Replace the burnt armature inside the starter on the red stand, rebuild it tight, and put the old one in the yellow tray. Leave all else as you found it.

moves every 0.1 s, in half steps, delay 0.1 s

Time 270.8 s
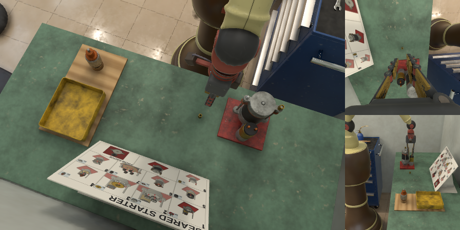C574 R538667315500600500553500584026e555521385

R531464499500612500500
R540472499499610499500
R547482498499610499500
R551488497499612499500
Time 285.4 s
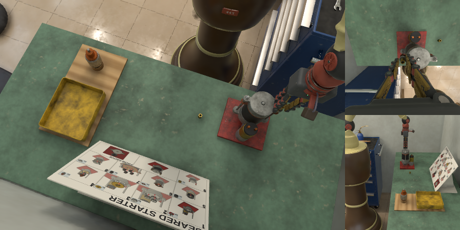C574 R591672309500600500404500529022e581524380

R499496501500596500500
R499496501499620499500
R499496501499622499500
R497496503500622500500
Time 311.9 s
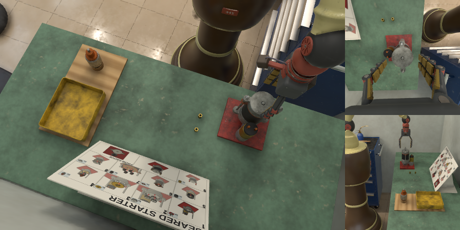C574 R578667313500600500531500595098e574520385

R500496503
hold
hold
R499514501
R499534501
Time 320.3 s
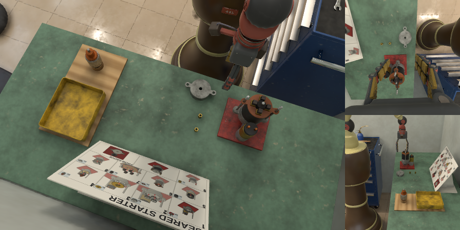C574 R555663328499600501531500595080e565514394

R589510444
R585510448
R570508456
R551506467
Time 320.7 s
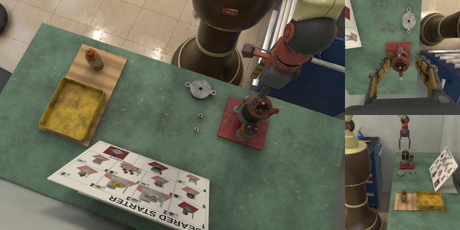C574 R573666316499600501531499595080e573519386

R528500483
hold
R500496503
hold
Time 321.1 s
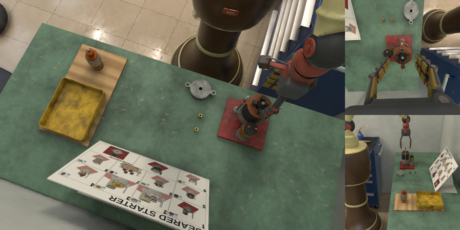C574 R578667313499600501531500595080e574520385

R499500501
R500516500
R499534501
R497546503
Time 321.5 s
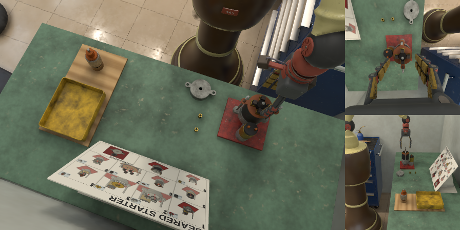C574 R578669313500600500531500595080e575522383

R497546503
R498536504
R498526504
R499510501
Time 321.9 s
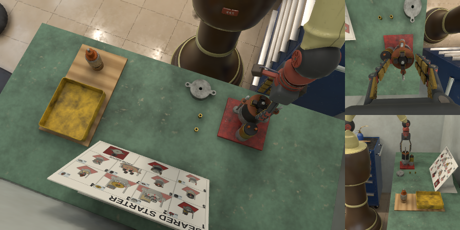C574 R578678313500600501531499595080e575527379

hold
hold
R498496504500500500465
hold
hold
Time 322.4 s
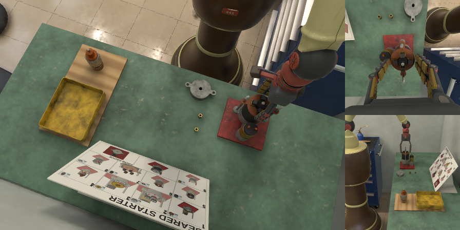C574 R578680313500600500531500595080e575527378

hold
hold
hold
hold
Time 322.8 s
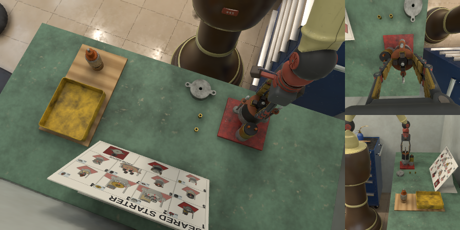C574 R578680313500600500531500595062e575527378

hold
hold
hold
hold
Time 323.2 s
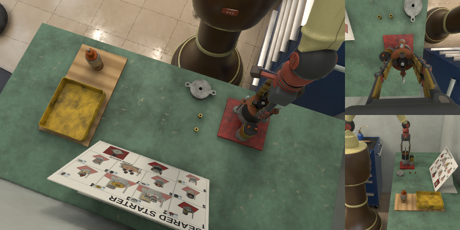C574 R578680313500600500531500595062e575527378

hold
R500486503
R500472503
R499456501
R497446503
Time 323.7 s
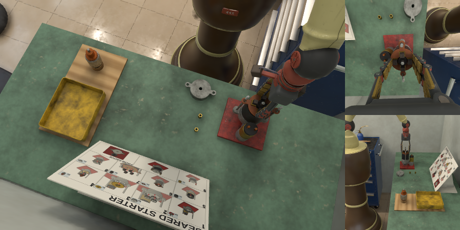C574 R578677313500600500531500595062e575525381

R499442501
R498450504
R500470503
R499488501
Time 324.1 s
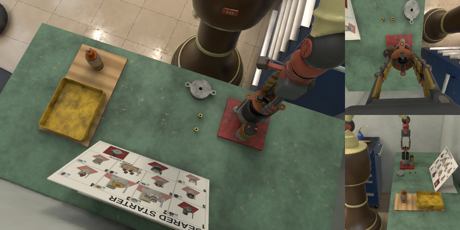C574 R578666313500600500531500595062e574520385

hold
hold
R477496507
R451494512
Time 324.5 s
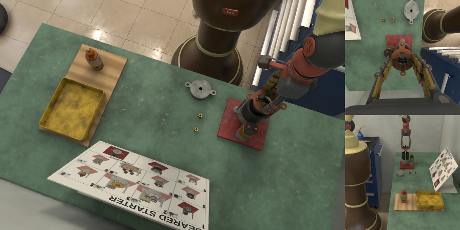C574 R578666312500600501531500595062e574520385

R421492517
R401492519
R388494519
R386494519
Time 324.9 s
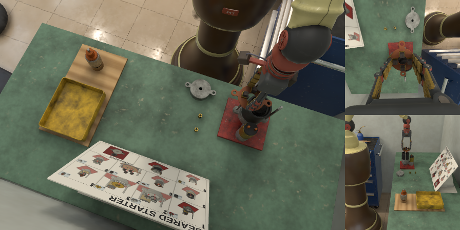C574 R561665315500600500531500595062e565518387

R384494521
R384494521
R383494522
R383494522
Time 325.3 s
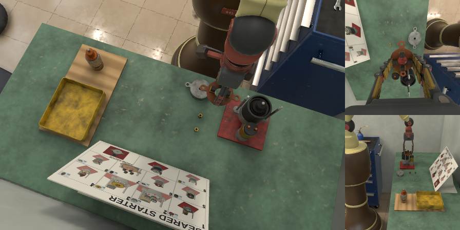C574 R537665319501600500531500595062e553519389

R384504521
R387518518
R400542517
R417566515
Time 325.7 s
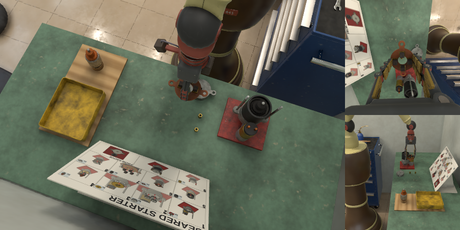C574 R514668323501600500531499595062e542523389

R443590511
R464604505
R487612504
R498612504
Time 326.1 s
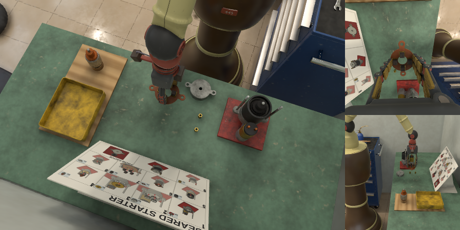C574 R502687324501600501531499595062e532536380

R503610503
R504604502
R504584502
R503560500
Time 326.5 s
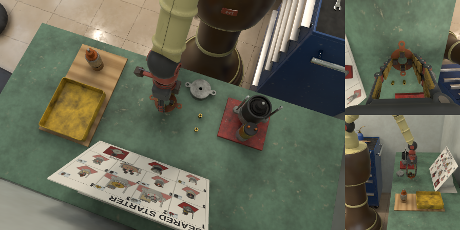C574 R502710325500600501531499595062e528552373

R501538501
R504526504499500501518
hold
R503502503
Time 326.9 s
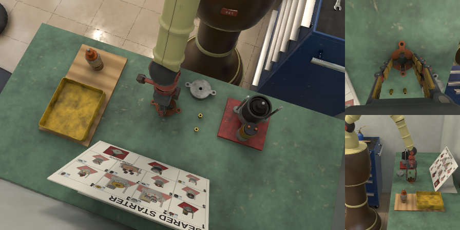C574 R503718325500600500531500595062e527557371

hold
hold
hold
hold
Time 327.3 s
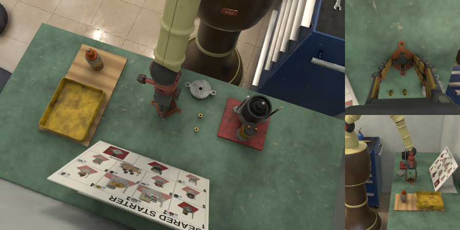C574 R503718325500600500531500595078e527557371

hold
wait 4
R503496500
hold
R503496500
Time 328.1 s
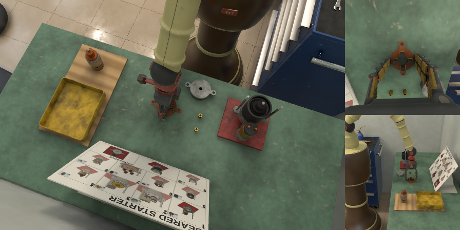C574 R503718325500600500531500595080e527557371

hold
hold
R501468501
R503438503
R501408501
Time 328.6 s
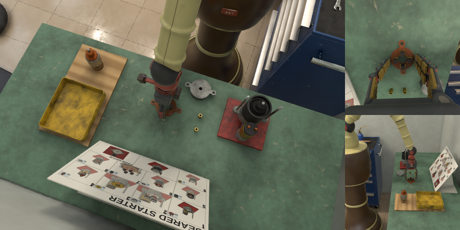C574 R503712324499600500531500595080e528552373

R504396504500500500466
R501388501
R501388501
R500386500
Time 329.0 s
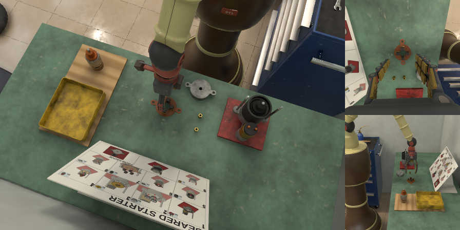C574 R503691325499600499531501595080e533536381

R503386500
R514390501
R530396497
R558418493
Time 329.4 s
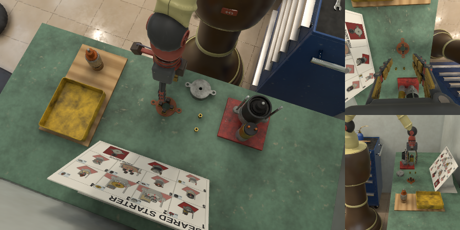C574 R506669324499600499531501595055e539523390

R583442488
R601474487
R609494483
R610506485
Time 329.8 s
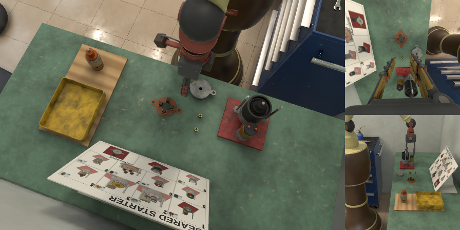C574 R525662321499600500531501595046e550518392

R610506485
R608506486
R610508488
R608508486
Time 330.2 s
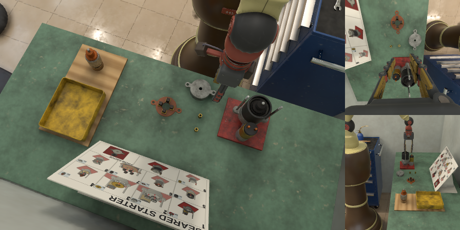C574 R547664318498600500531500595046e561518389

R608508486
R607506485
R604506484
R586504488
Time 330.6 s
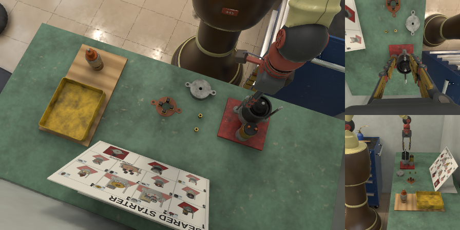C574 R570666314498600500531500595046e571519386

R563504492
R533500498499500496500
Re504502480
R499496501
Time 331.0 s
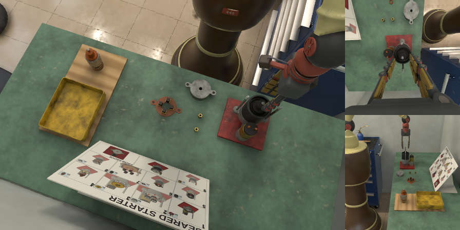C574 R578667313499600500531500595046e575520385

hold
R500500503
R500516503
R497534503
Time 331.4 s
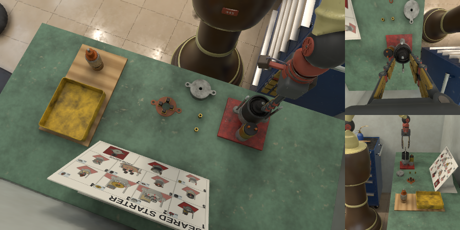C574 R578668312500600500531500595046e575520384

R497548503
R497548503
R498538504
R498524504
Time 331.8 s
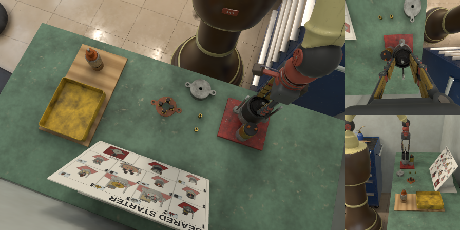C574 R578678312500600500531500595046e575526379

R498510504
R498502504
hold
R499498501500500500460
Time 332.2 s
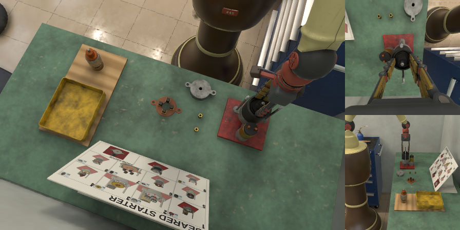C574 R578680313500600500531500595046e575527378

R499498501500500500460
R499496501500500500460
hold
hold
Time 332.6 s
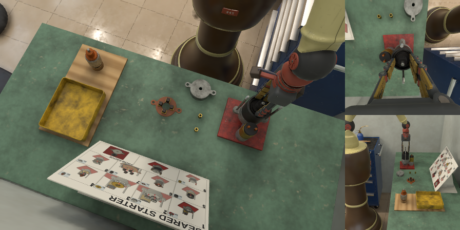C574 R578680312500600500531500595042e575527378

R498496504500500500460
R498496504500500500465
hold
hold
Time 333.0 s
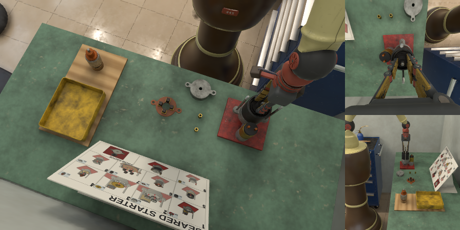C574 R578680313500600500531500595027e575527378

hold
hold
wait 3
R497496503
R496496504
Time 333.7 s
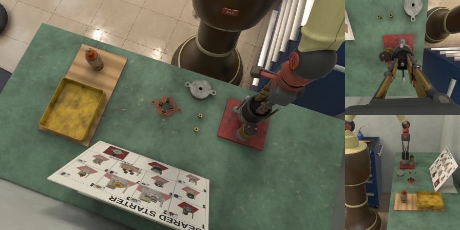C574 R578680313500600500531500595026e575527378

hold
hold
hold
R497484503
R497468503
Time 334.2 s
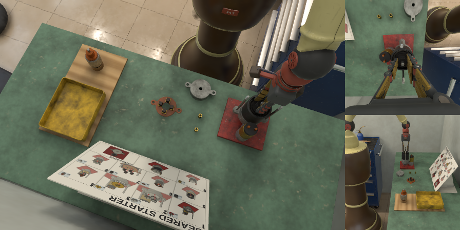C574 R578680313500600500531500595026e574527378

R499444501
R500426503
R500408503
R499402501
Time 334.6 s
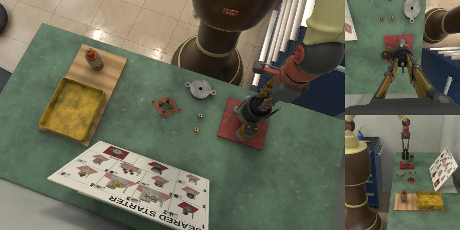C574 R578670313500600500531500595026e574520385

R499402501
R499408501
R499418499
R499430499
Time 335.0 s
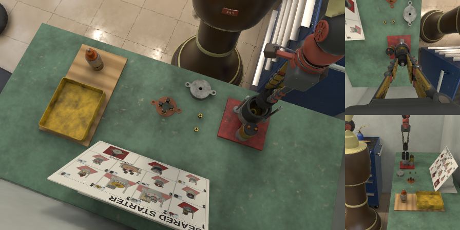C574 R578652313500600500531500595026e574512393

R499456501
R499478501
hold
R499492501
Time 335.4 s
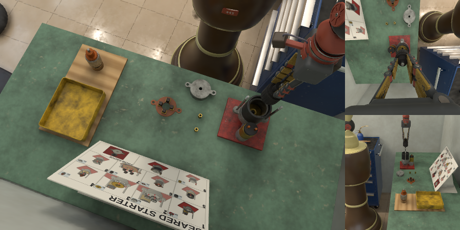C574 R578645313500600500531500595026e574510396

R496490504
R476490506
R450488507
R420488507
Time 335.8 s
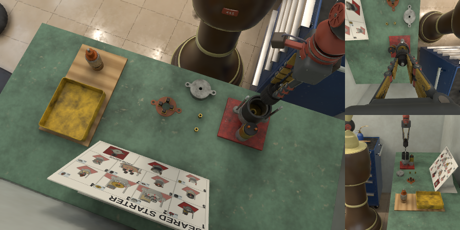C574 R575645313500600500531500595026e572509396

R400488509
R390492510
R389496511
R390500510
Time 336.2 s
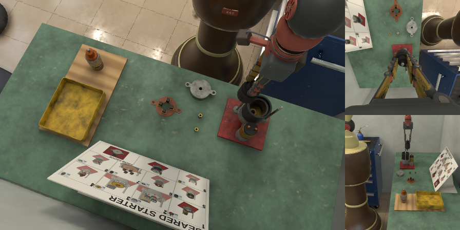C574 R555645314501600500531500595026e563510397

R390504510
R390508510
R390512510
R390512510
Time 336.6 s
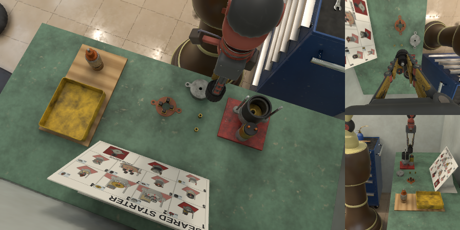C574 R532648316501600500531500595026e554512395

R389512508
R389512511
R390512510
R390512510
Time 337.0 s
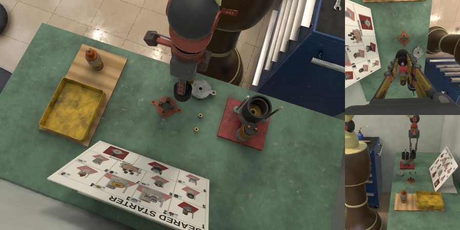C574 R509652317501600500531499595026e542517392

R392512508
R392514508
R392512508
R393512510
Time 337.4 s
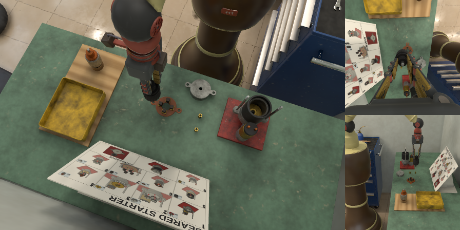C574 R487656319501600500531499595026e530523390

R393512510
R395512508
R393512507
R393512507
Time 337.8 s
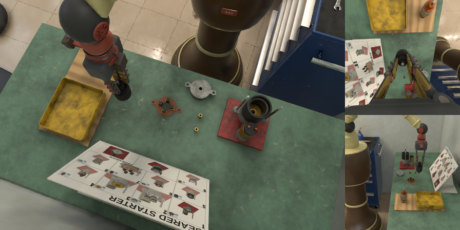C574 R464660320501600500531499595026e517532388

R395512508
R395510508
R395512508
R398518509
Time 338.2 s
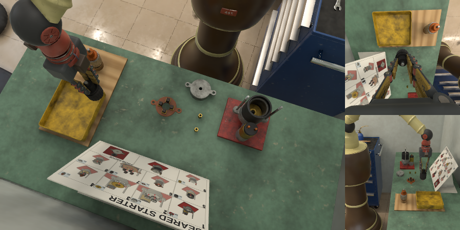C574 R441665322501600500531499595026e504544387

R399524507
R409536506
R422544506
R445542504
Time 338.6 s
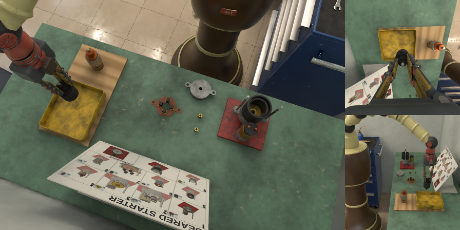C574 R420672323501600500531499595026e492561386

R464528505
R486508502
hold
R506488500
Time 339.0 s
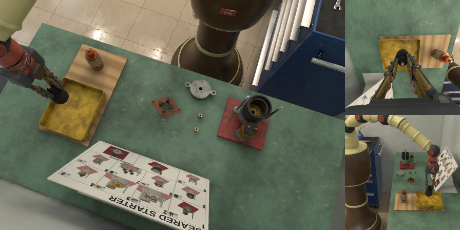C574 R413679324501600500531500595026e489567386

hold
hold
hold
R504492502
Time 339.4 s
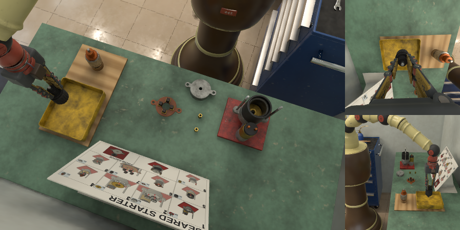C574 R413679324500600500531500595026e489568386

R507490502
hold
hold
R504490502
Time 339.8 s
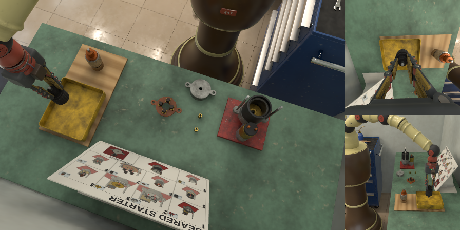C574 R414679324500600500531500595026e489567386

hold
R501502501503500506500
R499522501506500516500
R499542501507500523500
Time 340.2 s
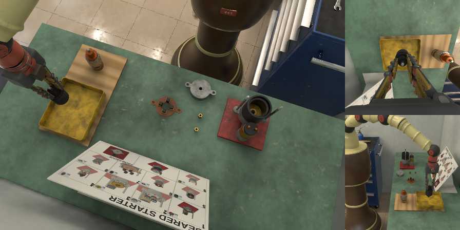C574 R413681324498600501531500595026e490568384

R496548501508502527500
R496544501507502523500
R500532500504500513500
R508522500502500511500
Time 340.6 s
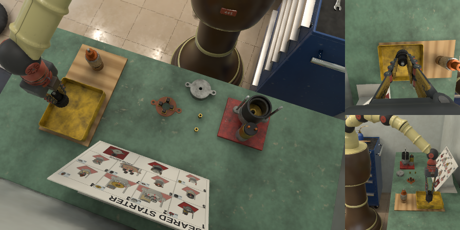C574 R412692323481598507532499595026e493572381

R521512497506500522500
R537506494511500533500
R547508490513500539500
R547514487515500540500
